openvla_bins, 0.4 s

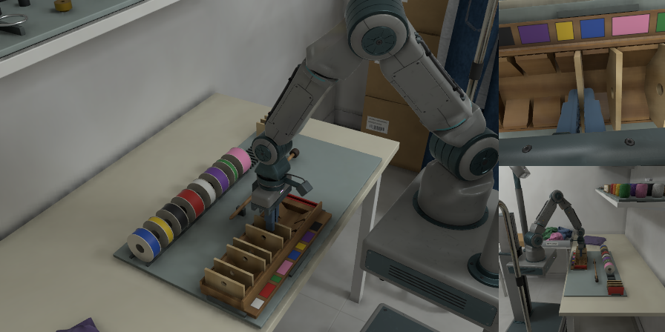R 54 139 1242, 2 82 57, -52 49 -70, 5. Base. Camera 897, -2 -82 -57

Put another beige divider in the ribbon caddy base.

128 128 128 128 128 129 40 128 128 128
